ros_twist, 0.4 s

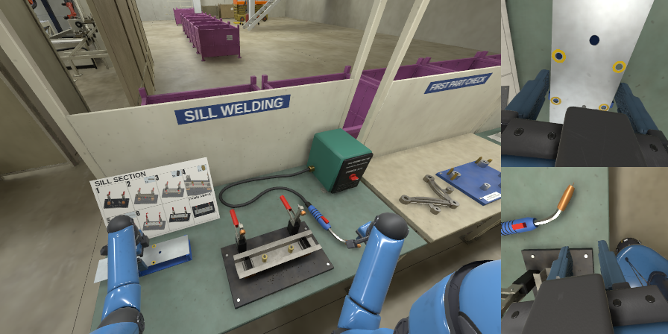R 380 -487 198, 20 -19 -96, -96 -24 -15, 38. L 561 355 67, 0 0 -100, -99 -14 0, 94. Base. Camera 113 -15 887, 74 -14 -66, -18 -98 0

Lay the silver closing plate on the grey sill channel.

right_twist: {linear: {x: 0.000, y: 0.000, z: 0.000}, angular: {x: 0.00, y: 0.00, z: 0.00}}
right_gripper: {position: 0.038}
left_twist: {linear: {x: -0.002, y: 0.000, z: -0.002}, angular: {x: 0.00, y: 0.00, z: 0.00}}
left_gripper: {position: 0.080}
cmd_vel: {linear: {x: 0.000, y: 0.000}, angular: {z: 0.000}}
